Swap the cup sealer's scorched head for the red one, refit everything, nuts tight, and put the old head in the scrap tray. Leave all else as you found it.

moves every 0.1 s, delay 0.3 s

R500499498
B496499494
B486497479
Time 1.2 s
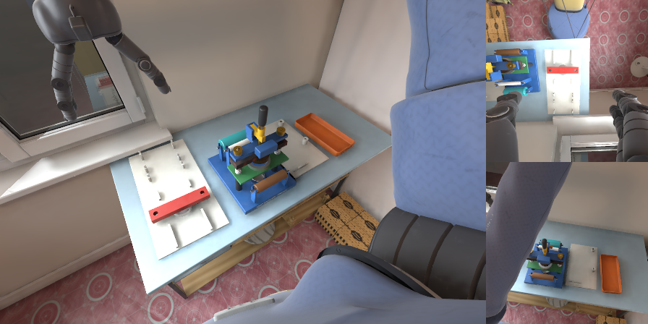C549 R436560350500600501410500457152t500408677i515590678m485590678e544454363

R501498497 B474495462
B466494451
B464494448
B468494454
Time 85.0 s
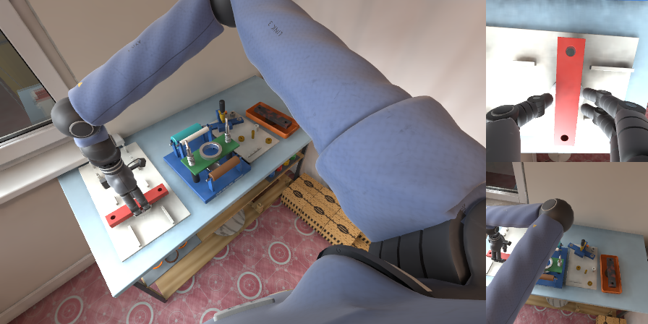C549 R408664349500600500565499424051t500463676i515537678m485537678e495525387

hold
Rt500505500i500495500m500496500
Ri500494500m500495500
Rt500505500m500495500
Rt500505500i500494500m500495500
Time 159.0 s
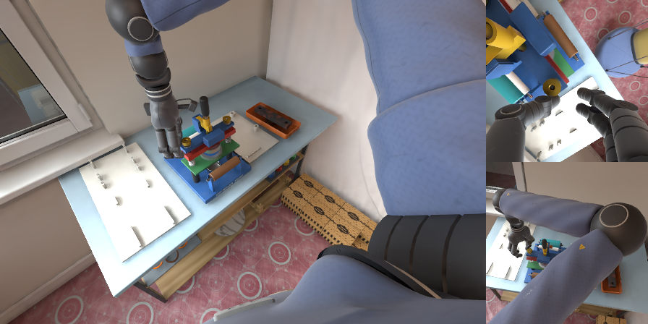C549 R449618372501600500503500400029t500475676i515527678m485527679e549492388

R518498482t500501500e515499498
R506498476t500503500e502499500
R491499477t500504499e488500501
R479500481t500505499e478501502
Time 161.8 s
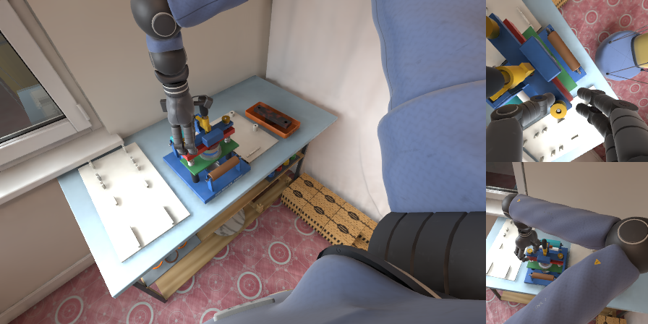C549 R460617373500600500503500400037t500467678i515527678m485527679e558492387

R471499493t500503500
R469500506t500499501
R479501518t500494502e489502501
R493500524t500492502
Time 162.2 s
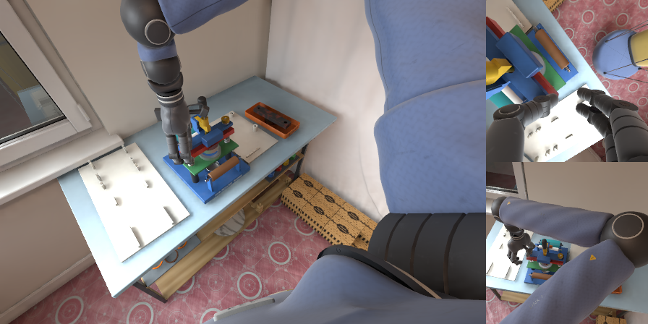C549 R455617364500600501502501400029t500476675i515527678m485527679e554491388

R509499523t500491502
R520499519t500491502
R520500513
R510499509
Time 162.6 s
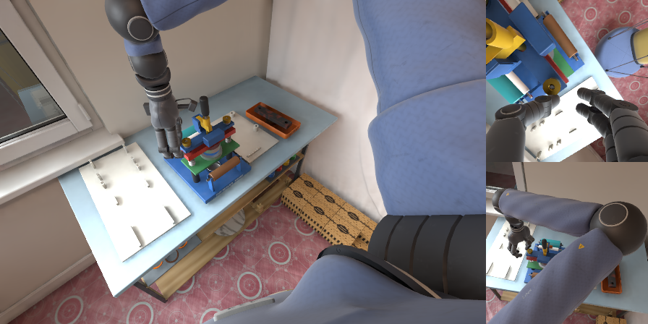C549 R449617372501600500503500400029t500475676i515527678m485527679e548491388

R500498504t500502500
R497499501t500504499
hold
hold
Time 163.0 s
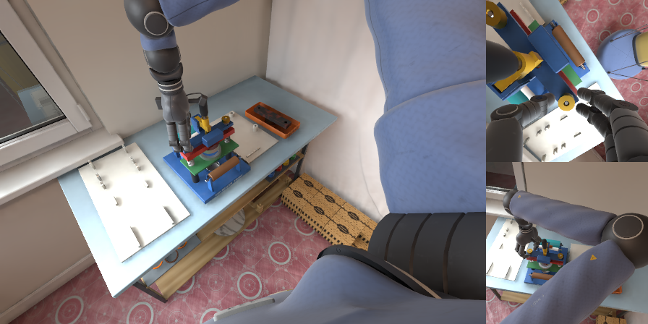C549 R455617377500600500503500400037t500467677i515527678m485527679e555492388

hold
hold
R511498499
R521498500e524501499
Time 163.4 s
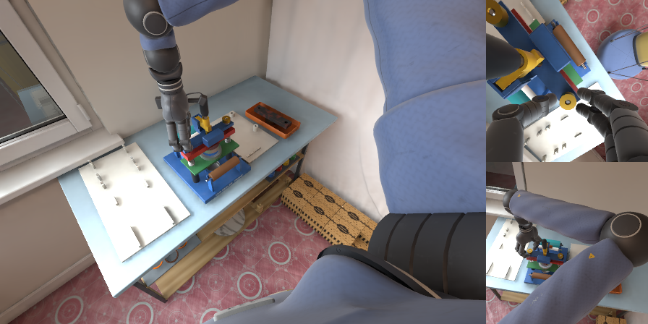C549 R455617377501600500503500400033t500471677i515527678m485527679e555492388

R514498507e517500499
R497499513
R476499509500500500500
R463499502m500492498
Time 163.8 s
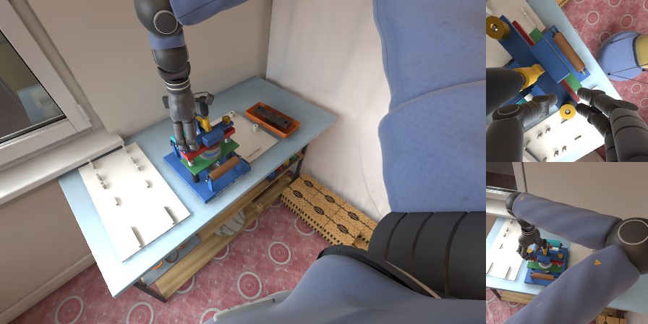C549 R459617378500600500503500400033t500471677i515527678m485527679e560492388

R470500492m500487497
R483499484m500493498
R500499480i500490498m500499500e499498499
R511498481
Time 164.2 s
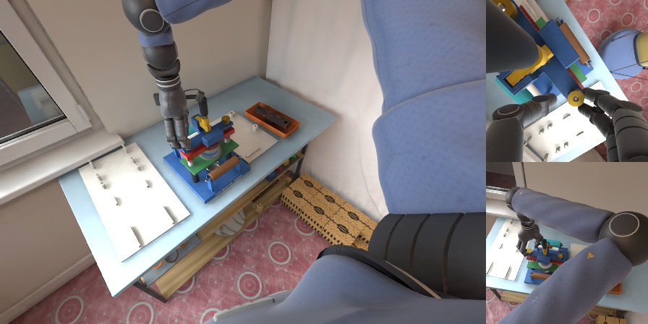C549 R450617381500600500504500400039t500471677i515537680m485529679e553493388

R522498488i500499500m500502501
R527499497
R526500505t500508498m500501500
R516500512t500509498
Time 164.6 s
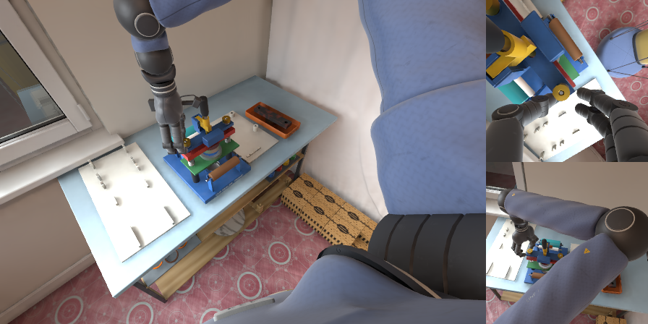C549 R451617374500600501504501400036t500467677i515526678m485526678e551491388

R503499517e506502500
R492499517t500500501e496501501
R476499510t500499501e479501502
R464499502m500493499e466500502
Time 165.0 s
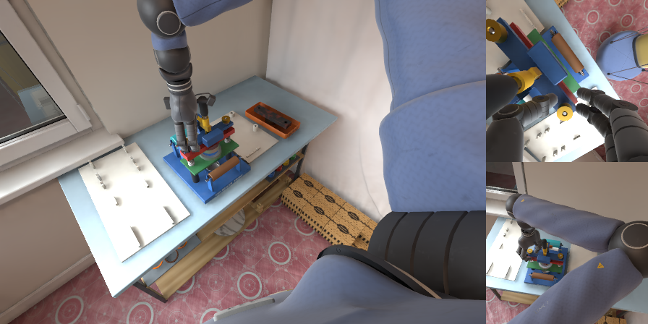C549 R460617378499600500503500400032t500472676i515526678m485527678e561493388

R470499492m500488498
R483499485
R500500481i500490498m500498500
R511498481m500501500
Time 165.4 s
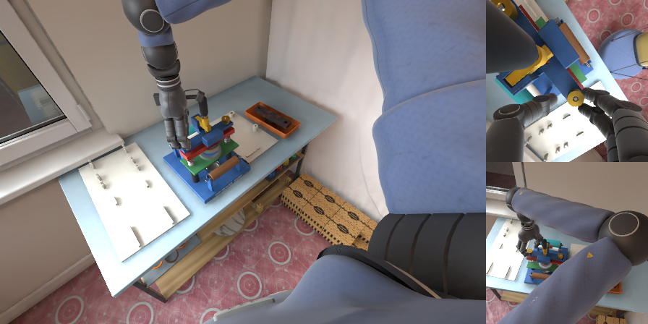C549 R452617381500600500504500400039t500472677i515535679m485531679e553492388

R522498488i500499500
R528499496i500501500
R526500505t500507498
R516499512t500509498e517501499
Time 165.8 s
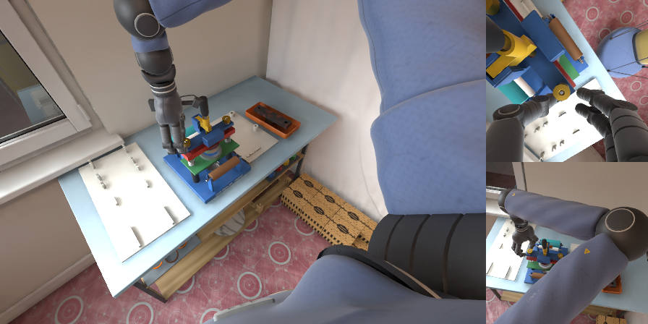C549 R451617374500600501504501400036t500468678i515526678m485526678e551492388

R503499517t500504499
R492499517t500501500
R476499510t500499500
R464499502m500492499
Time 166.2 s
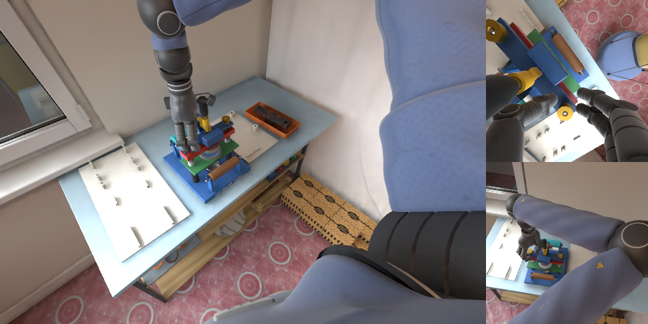C549 R460617378499600500503500400032t500472676i515527678m485527678e561492387

R470500492m500487498
R483499484
R499498480i500490498m500499499e499498499
R511498481m500501500e509498499
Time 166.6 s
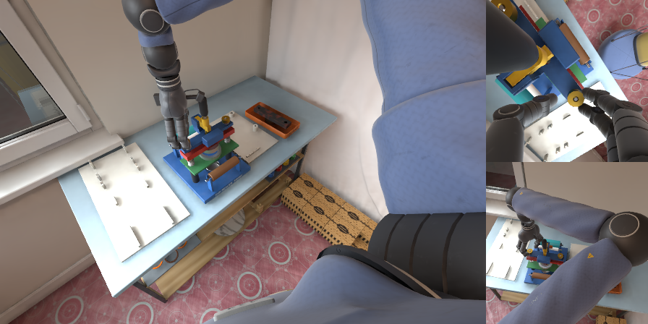C549 R452617381501600500504500400038t500472676i515535679m485532679e553493388

R522498488i500499500m500502500e521501500
R528499497e528503500
R527500505
R517499512t500509498i500501500
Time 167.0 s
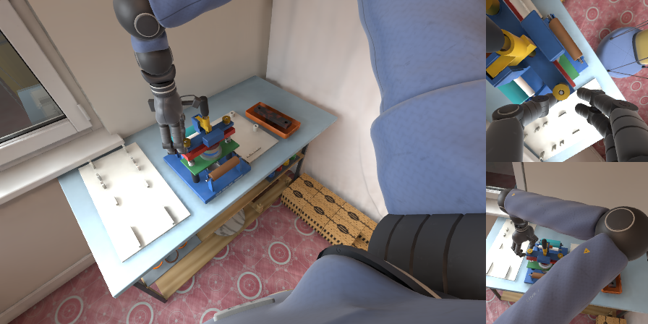C549 R451617374500600501504501400036t500468677i515526678m485526678e551492388

R503498517
R491499517t500501500
R476500510t500499500
R464499502m500493499e466500502
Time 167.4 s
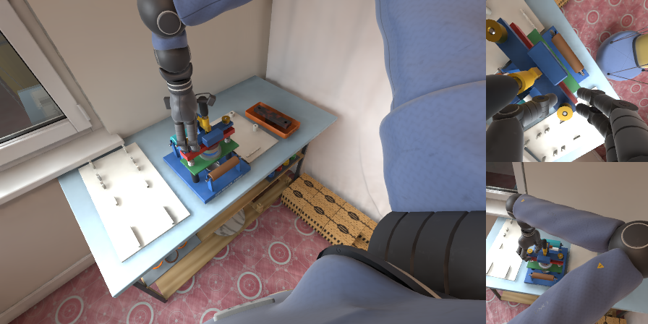C549 R460617378499600500503500400032t500472676i515527678m485527678e561492388

R469499492m500487498e471500501
R481498484i500493499e485500500
R499499480i500489498m500498499
R511498481i500496499m500501500
